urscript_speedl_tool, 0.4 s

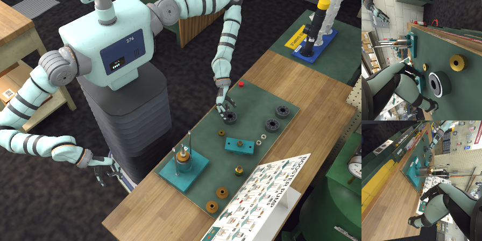R -295 981 473, 24 82 -52, 91 0 42, 32, tips 12 8 104, 12 70 106, 5 37 62. L 156 1077 832, 55 74 -38, 57 -1 82, 47, tips 13 1 104, 13 -80 105, 6 -36 62. Base. Camera 1144, -4 80 59, 100 5 0

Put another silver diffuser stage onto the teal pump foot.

speedl(in_tool([0.000, 0.000, 0.000, 0.00, 0.00, 0.00]), a=5) # right
rq_move(152) # right
set_thumb([0.000, 0.000, 0.000]) # right
set_index([0.000, 0.000, 0.000]) # right
set_middle([0.000, 0.000, 0.000]) # right
speedl(in_tool([0.037, -0.007, 0.036, 0.01, 0.01, -0.01]), a=5) # left
rq_move(108) # left
set_thumb([0.000, 0.000, 0.000]) # left
set_index([0.000, 0.000, 0.000]) # left
set_middle([0.000, 0.000, 0.000]) # left
set_base([0.000, 0.000, 0.000])
